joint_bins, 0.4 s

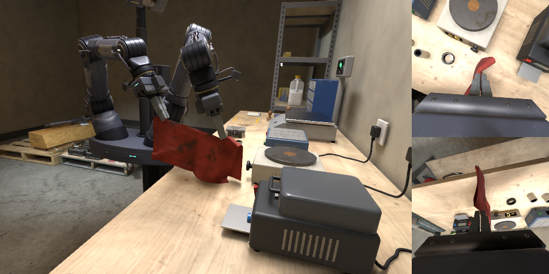R joints -52 58 9 53 -7 58 -25, 400 340 187, 8 51 -86, -99 12 -2, 2. L joints 24 15 1 82 -41 77 -85, 401 525 151, -12 33 -94, 94 34 0, 2. Torso joints 496. Camera 1036 672 321, -92 -28 -27, -30 95 3

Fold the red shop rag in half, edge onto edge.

150 137 130 145 140 93 102 11 130 150 132 120 131 112 119 12 128
